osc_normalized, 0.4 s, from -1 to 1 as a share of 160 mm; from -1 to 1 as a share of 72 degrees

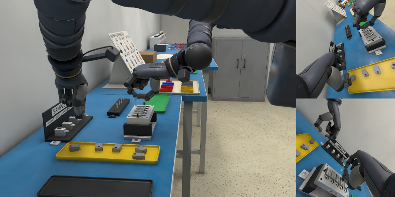R 498 -11 106, 49 -8 -87, 84 32 44, 0, tips 17 37 106, 19 52 108, 7 44 64, -10 41 58, -22 41 52. L 557 166 90, 0 0 -100, -56 83 0, 10, tips 18 -29 107, 17 -65 108, 6 -44 74, -10 -41 66, -21 -39 59. Base. Camera 73 739 331, 44 -86 -26, -89 -45 -1

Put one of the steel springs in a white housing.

[-0.145, 0.113, -0.102, 0.021, -0.052, -0.008, 0.99, 0.000, 0.000, 0.000, 0.000, 0.000, 0.000, 0.000, 0.000, 0.000, 0.000, 0.000, 0.000, 0.000, 0.000, 0.000, 0.000, 0.000, 0.000, 0.000, 0.000, 0.000, 0.78, 0.000, 0.000, 0.000, 0.000, 0.000, 0.000, 0.000, 0.000, 0.000, 0.000, 0.000, 0.000, 0.000, 0.000, 0.000, 0.000, 0.000, 0.000]
